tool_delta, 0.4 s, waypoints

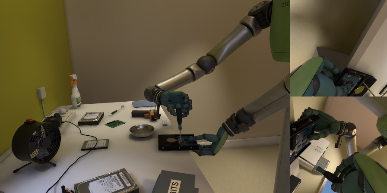R 114 235 681, -7 9 -99, 100 -2 -7, 13, tips 14 30 126, 21 58 124, 4 58 124, -12 66 122, -27 70 109. L 166 369 704, -96 6 29, -1 -98 18, 10, tips 16 -30 126, 22 -56 124, 5 -54 122, -12 -53 120, -28 -62 109. Camera 373, -1 24 97, 100 4 0

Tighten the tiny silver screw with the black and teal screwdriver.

R501500497506500501487t503528490i499487495m501489494r500500501l500500500 L500499500500500500490t499478493i499510496m500504498r500500500l500499500
